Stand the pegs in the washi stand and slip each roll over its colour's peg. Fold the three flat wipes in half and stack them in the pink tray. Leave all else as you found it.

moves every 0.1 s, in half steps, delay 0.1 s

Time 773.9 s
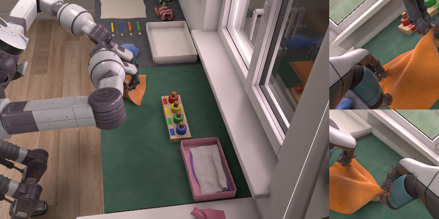C544 R462800600499600500596501527000t521552652i529570654m506569653e456724481 L456813643502600504400503494049t521477654i530407655m506407655e334745706

L501516498
L501516498
L501516498501500502500
L501516498
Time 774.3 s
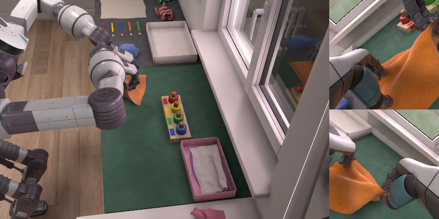C544 R462800600499600500596501527000t521552652i529570654m506569653e456724481 L456816643502600504400502494054t521479654i530404655m506404655e335745706

L501514498
L501512498
hold
L498506499
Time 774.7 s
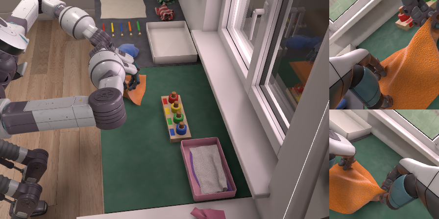C544 R462799600499600500596501527000t521552652i529570654m506569653e456724481 L456818642501600504400501494055t521479653i530404655m506404655e336746706

hold
Lt501501500
hold
Lt501497500i500502500m500502500
Lt501494500i500505500m500506500
L498504499t501490500i500509500m500509500
Lt501489500i500510500m500505500
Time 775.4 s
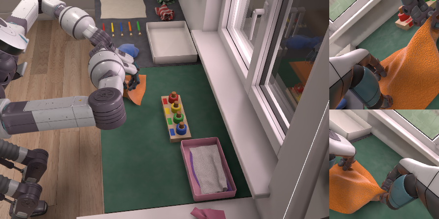C544 R462799600499600500596501527000t521552652i529570654m506569653e456724481 L455818642501600504400501494049t521478653i530408655m506408655e336746706

L498504499t501495500i500505500m500506500
Lt501494500i500504500m500505500
L498506501t501494500
Lt501497500i500501500m500501500
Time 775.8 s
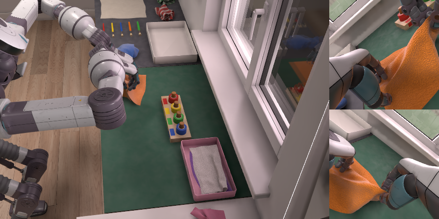C544 R462799600499600500596501527000t521552652i529570654m506569653e456724481 L455818642501600504400501494037t521474654i530416655m506416655e335746706

L498506501t501491498i500505499m500503499
Lt501485497i500509498m500505499
L498506499t502485497
L500504500t501490498m500503499
